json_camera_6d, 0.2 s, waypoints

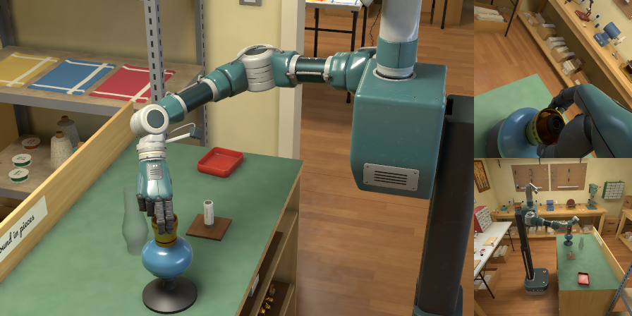R -163 139 1532, 0 87 49, 16 49 -86, 52, tips 15 13 124, 24 80 126, 6 80 125, -10 42 56, -22 42 51. Base. Camera 1084, -1 -87 -49
{"arm": {"position": [-0.163, 0.139, 1.532], "rotation": [0.987, -0.082, 0.140, 0.162, 0.487, -0.858], "gripper": 0.052, "thumb": [0.015, 0.013, 0.124], "index": [0.024, 0.080, 0.126], "middle": [0.006, 0.080, 0.125], "ring": [-0.010, 0.042, 0.056], "little": [-0.022, 0.042, 0.051]}, "base": [0.000, 0.000, 0.000]}

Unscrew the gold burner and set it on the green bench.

{"arm": {"position": [-0.162, 0.140, 1.532], "rotation": [0.800, -0.310, 0.513, 0.599, 0.391, -0.698], "gripper": 0.037, "thumb": [0.015, 0.034, 0.121], "index": [0.023, 0.068, 0.124], "middle": [0.006, 0.069, 0.123], "ring": [-0.011, 0.042, 0.056], "little": [-0.022, 0.042, 0.051]}, "base": [0.000, 0.000, 0.000]}
